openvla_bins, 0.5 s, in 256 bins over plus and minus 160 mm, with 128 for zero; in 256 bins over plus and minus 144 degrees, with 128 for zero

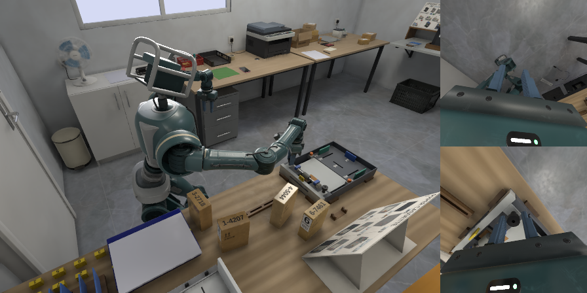R 356 68 1226, 2 80 61, 0 -61 80, 33. L -71 -220 1453, 2 79 61, 92 23 -32, 35. Base. Camera 1673, -2 -79 -61

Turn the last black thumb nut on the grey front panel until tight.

128 128 128 127 85 95 76 128 128 128 128 128 128 81 128 128 128
